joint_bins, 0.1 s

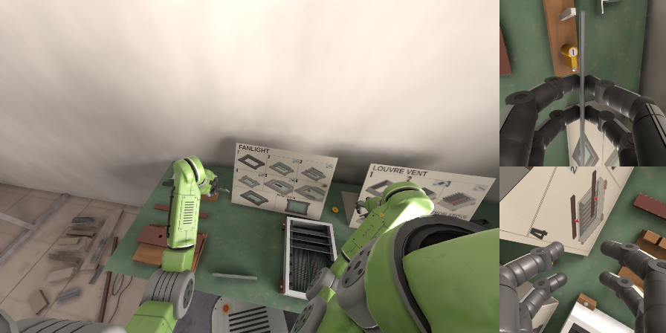R joints 56 -26 53 104 125 142 -117, 294 -510 139, 20 -30 -93, -98 -14 -17, 36, tips 18 -26 147, 18 26 147, -18 26 147, -18 -26 147. L joints -14 -15 59 79 137 123 -54, 545 81 133, 39 -10 -92, 82 -41 39, 0, tips 18 6 146, 18 -9 145, -18 -8 146, -18 7 146. Torso joints 751. Base. Camera 109 -15 744, 64 -12 -76, -18 -98 0

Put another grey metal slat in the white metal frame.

128 128 128 128 128 128 128 72 128 128 128 128 128 128 128 128 128 128 128 128 128 128 128 128 128 128 128 0 128 128 128 128 128 128 128 128 128 128 128 128 128 127 127 128
